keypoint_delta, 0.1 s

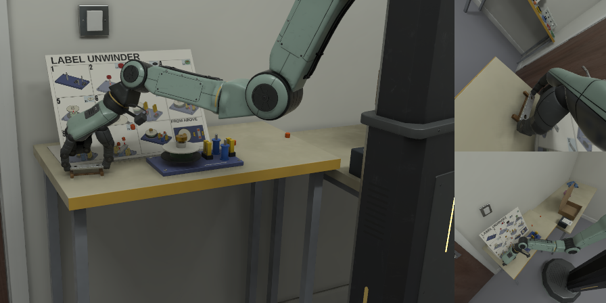R -329 493 1389, -9 96 28, -95 0 -31, 48, tips 20 10 149, 19 103 150, 8 52 82, -13 49 73. Base. Camera 1372, 1 31 95, 100 -4 0

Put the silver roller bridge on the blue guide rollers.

R518487508491499496517499510t502533495i503468496m500500496r500501497 B500500500
